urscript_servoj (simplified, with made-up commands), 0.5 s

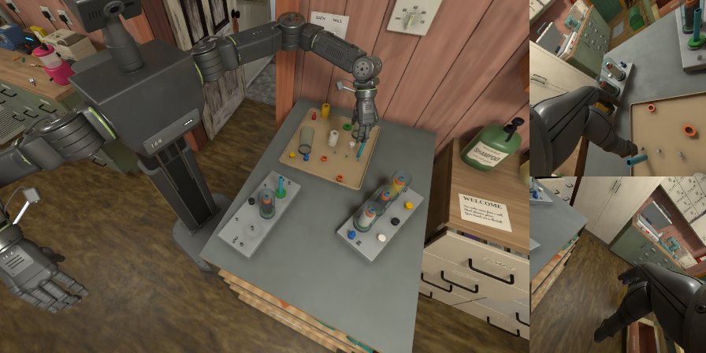R joints 109 113 -81 140 -92 79 -152, 323 -382 1174, 0 0 -100, 100 0 0, 81, tips 13 -10 103, 18 89 104, 3 90 105, -11 90 102, -24 88 86. L joints 102 77 -107 83 112 -59 -43, 515 449 1059, -6 11 -99, -74 66 12, 66, tips 13 0 105, 20 -79 106, 5 -79 105, -8 -34 55, -18 -32 50. Torso joints 801. Base. Camera 697 -198 1651, -41 41 -81, 75 67 -4
right: servoj([1.9004, 1.9773, -1.4218, 2.4520, -1.6008, 1.3844, -2.6540])
right: rq_move(0)
right: set_thumb([0.013, -0.010, 0.103])
right: set_index([0.018, 0.089, 0.104])
right: set_middle([0.003, 0.090, 0.105])
right: set_ring([-0.011, 0.090, 0.102])
right: set_little([-0.024, 0.088, 0.086])
left: servoj([1.7739, 1.3360, -1.8698, 1.4435, 1.9491, -1.0359, -0.7518])
left: rq_move(45)
left: set_thumb([0.013, 0.000, 0.105])
left: set_index([0.020, -0.079, 0.106])
left: set_middle([0.005, -0.079, 0.105])
left: set_ring([-0.008, -0.034, 0.055])
left: set_little([-0.018, -0.032, 0.050])
set_torso([0.801])
set_base([0.000, 0.000, 0.0000])

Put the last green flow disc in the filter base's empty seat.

right: servoj([1.8983, 1.9718, -1.4237, 2.4491, -1.6046, 1.3841, -2.6519])
left: servoj([1.7279, 1.7241, -1.7908, 1.3634, 1.7175, -0.8752, -0.2610])
left: rq_move(46)
left: set_thumb([0.013, 0.000, 0.104])
left: set_ring([-0.008, -0.034, 0.056])
left: set_little([-0.017, -0.033, 0.049])
set_base([0.000, 0.000, -0.0001])
